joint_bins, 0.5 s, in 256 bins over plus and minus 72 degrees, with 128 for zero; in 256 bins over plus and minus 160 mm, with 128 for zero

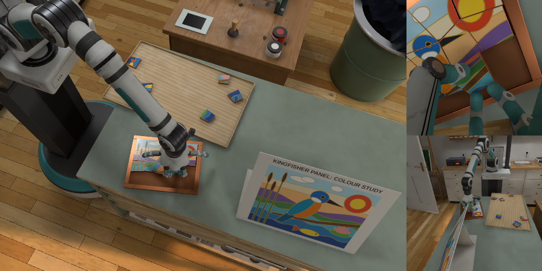R joints 16 48 82 0 50 52, 659 -171 54, -1 0 -100, 37 -93 -1, 35, tips 0 -22 147, 112 -36 129, 14 23 149, -13 23 149, -112 -36 129. Torso joints 683. Base. Camera 842 -515 1113, -11 42 -90, 94 34 4

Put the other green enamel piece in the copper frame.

130 131 123 129 129 134 31 128 128 128 128 128 128 128 128 128 128 128 128 128 128 128 128 128 128 128
